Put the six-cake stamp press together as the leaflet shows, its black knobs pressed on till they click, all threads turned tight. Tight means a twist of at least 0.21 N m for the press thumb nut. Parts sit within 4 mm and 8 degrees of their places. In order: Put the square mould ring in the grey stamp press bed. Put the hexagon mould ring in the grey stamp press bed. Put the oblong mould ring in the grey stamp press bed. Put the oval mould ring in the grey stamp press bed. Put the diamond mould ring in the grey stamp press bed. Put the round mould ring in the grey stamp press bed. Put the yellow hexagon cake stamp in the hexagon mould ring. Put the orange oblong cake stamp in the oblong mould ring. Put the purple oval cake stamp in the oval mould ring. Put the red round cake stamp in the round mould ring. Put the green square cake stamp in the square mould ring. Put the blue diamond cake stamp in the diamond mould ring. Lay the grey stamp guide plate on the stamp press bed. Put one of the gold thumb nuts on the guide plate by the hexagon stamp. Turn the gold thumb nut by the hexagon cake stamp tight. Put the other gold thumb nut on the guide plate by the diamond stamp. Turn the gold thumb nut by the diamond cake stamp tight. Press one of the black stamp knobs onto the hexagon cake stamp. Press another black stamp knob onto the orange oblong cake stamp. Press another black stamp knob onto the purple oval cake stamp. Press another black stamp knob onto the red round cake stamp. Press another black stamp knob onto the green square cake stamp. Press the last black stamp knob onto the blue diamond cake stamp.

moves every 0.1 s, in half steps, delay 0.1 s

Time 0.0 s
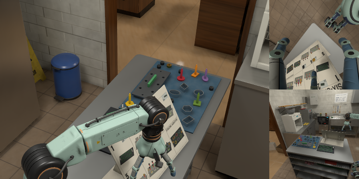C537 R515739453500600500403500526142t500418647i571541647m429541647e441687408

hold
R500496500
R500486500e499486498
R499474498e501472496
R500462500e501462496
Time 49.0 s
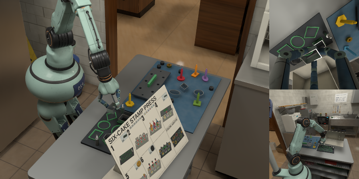C537 R475773570521598497598479503035t500472646i520511645m478513645e431660632

R445536422501494502500i498499500
R450536435
R454534453
R465528472498500501500
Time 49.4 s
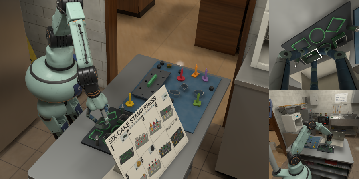C537 R463781554521598499598480506035t500472646i520511645m478513645e429667619

R476524485
R488514496
R496506499
R500502500498500501500
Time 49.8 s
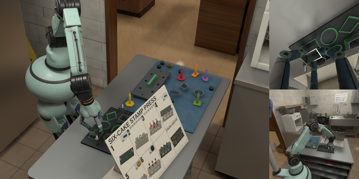C537 R459785551520598499598480507035t500472646i520511645m478513645e428669617

hold
hold
hold
R501502502501500502500
R503506501502500506500
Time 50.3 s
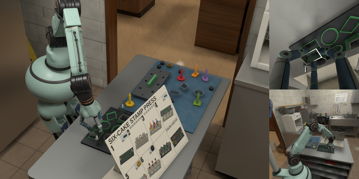C537 R459785551520598498598480507035t500472646i520511645m478513645e428669617

R503508501503502509500
R504510501502502512500
R504510501502500512500
R503508501503500509500
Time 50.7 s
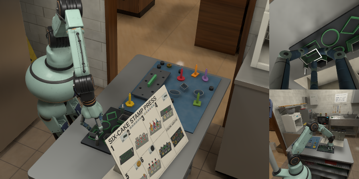C537 R459787551514599499599486506035t500472646i520511645m478513645e430670616

R501508502502500506500
R501510502
R501512502t500509496i499500499m507490496
R501510502
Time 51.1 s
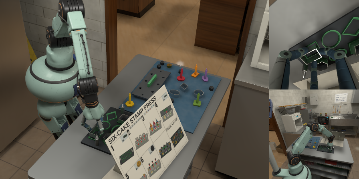C537 R459789552509600501599491506035t500472646i520511645m478513645e432672615

R500510500
R500510500
R500510500
R500510500
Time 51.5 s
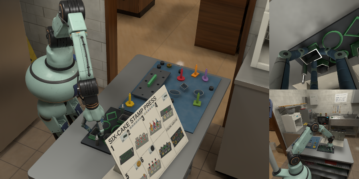C537 R459792552509600500599491506035t500473645i520512645m478513645e432673614

hold
R500500500
Rt500507498i499499500
hold
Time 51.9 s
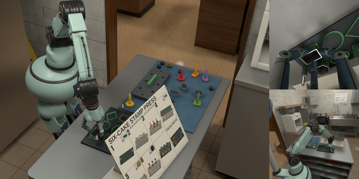C537 R459792552509600500599491506035t500473645i520512645m477513645e432673614

hold
R500500500
hold
Rt500504499m504495498
R500498500t500501500i499500500m501500500
Rt500498500i502501500m498501500
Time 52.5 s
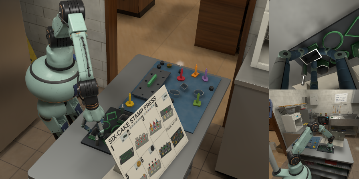C537 R459792552509600500599491506036t500472646i520512645m477513645e432673614

R500498500t500496500i504502500m497502500
R500488500t500493500i509505500m493503500
R500470500t500492501i509505501m493504501
R512458509t500496501i507504501
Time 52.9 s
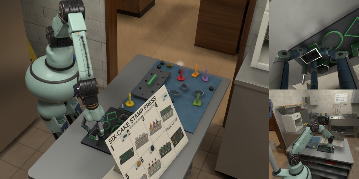C537 R459790552509600500599491506047t500467646i525515645m473516646e432671616

R535458526
R558462545501500502500i502501501
R575470558501502502500
R582478565501502502500
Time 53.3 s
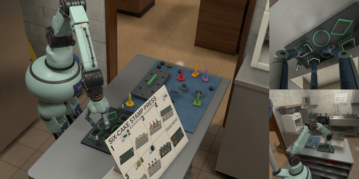C537 R468781559509600500599491506055t500464647i531518646m469518647e435666624

R585482568501502502500
R587484567501504502500
R584486566501504502500
R587488567501504502500
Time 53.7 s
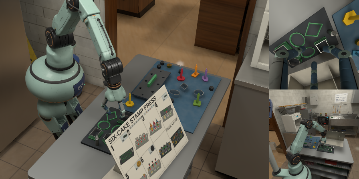C537 R487777574506600500600494503056t500464647i531518647m469518647e442664633

R584490566
R587492567503502501500
R587496567501504502500
R588498569501504502500
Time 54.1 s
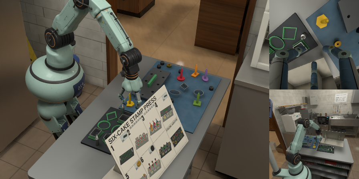C537 R505775589504600500600496501056t500464647i531518647m469518647e450665639

R587498567501504502500
R585498568501504502500
R585502568501502502500
R587506567501502502500
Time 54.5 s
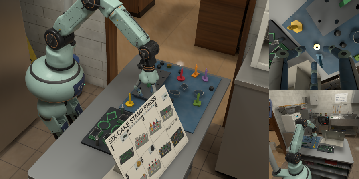C537 R524775604502600499600498498056t500464647i531518647m469518647e459670644

R587510567501504502500
R584512566
R582518565502502499500
R573526557502502499500
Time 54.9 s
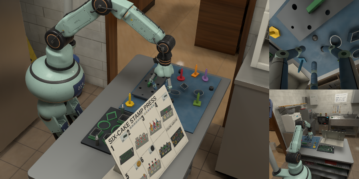C537 R543777619500600499600500496056t500464647i531518647m469518647e470679649

R559532547
R543534534
R523532517
R511524507
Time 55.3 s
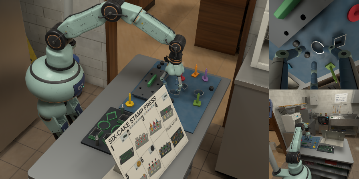C537 R554784629500600500600500495056t500464647i531518647m469518647e478688652

hold
R500502500
hold
hold
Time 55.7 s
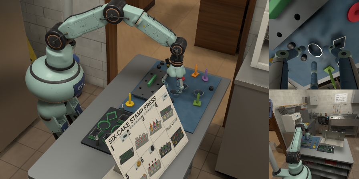C537 R555786629500600500600500495056t500464647i531518647m469518647e478689652

hold
R500510500
R500520500
R500524500501502502500
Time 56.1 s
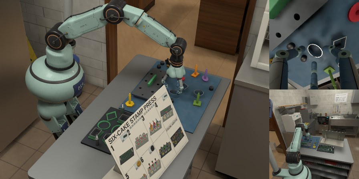C537 R555788629500600500600500495056t500464647i531518647m469518647e479689652

R498524501
R498522501500500500500
R500518500
hold
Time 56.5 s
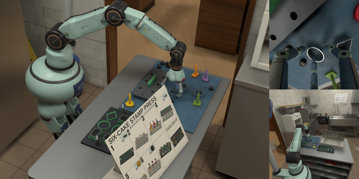C537 R554793629500600500600500494056t500464647i531518647m469518647e480692651

hold
R500500500
hold
Rt500505500i495497500m504497500
hold
Rt500505500m504497500
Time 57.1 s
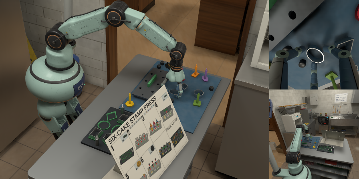C537 R555794629500600500600500494052t500466647i529517647m470517647e480692651

Rt500504500i497498500m504498500
Rt500504499i495497499m504498499
Rt500507498i491495497m508496497
Rt500509497i488493495m511494496
Rt500508497
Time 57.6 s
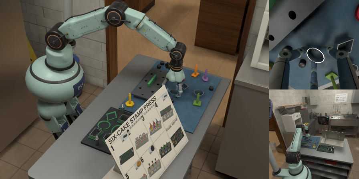C537 R555794629500600500600500494043t500471646i525515647m474515646e480692651

hold
hold
R499482498
R494462496
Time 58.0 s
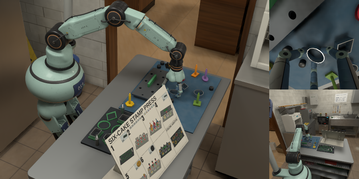C537 R555794629500600500600500494042t500471646i525514646m474514646e480692651

R481448483500498500500
R465446468500492500500
R453454455500482500500
R446468449501474502500
